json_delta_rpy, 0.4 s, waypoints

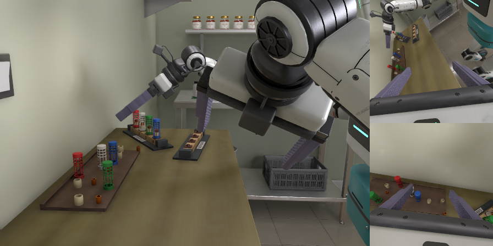R 753 -173 1008, 78 14 -62, 18 -98 0, 111. L 387 258 1059, 17 -76 -62, -93 8 -35, 128. Base. Camera 380 747 1196, 20 -95 -22, -98 -20 0

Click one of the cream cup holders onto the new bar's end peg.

{"right": {"position": {"x": 8.5, "y": 1.0, "z": -45.8}, "grip": 0.27}, "left": {"position": {"x": 0.0, "y": -0.1, "z": 0.0}}, "base": {"forward": -0.1, "left": 0.0, "turn_left": 0.0}}
